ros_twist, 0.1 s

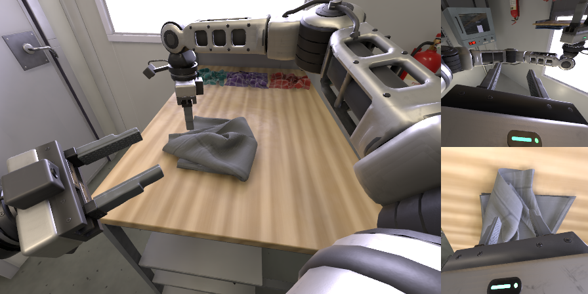R 546 -236 907, 1 0 -100, 91 -41 0, 60. L 314 -64 1029, 2 -99 10, 96 5 29, 56. Base. Head -34 40. Camera 110 -48 1191, 63 -43 -64, -56 -83 0

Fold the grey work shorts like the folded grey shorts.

right_twist: {linear: {x: 0.006, y: -0.010, z: -0.085}, angular: {x: 0.01, y: 0.00, z: -0.39}}
right_gripper: {position: 0.060}
left_twist: {linear: {x: 0.000, y: 0.000, z: 0.000}, angular: {x: 0.00, y: 0.00, z: 0.00}}
left_gripper: {position: 0.056}
cmd_vel: {linear: {x: 0.000, y: 0.000}, angular: {z: 0.00}}
head: {pan: 0.00, tilt: 0.00}
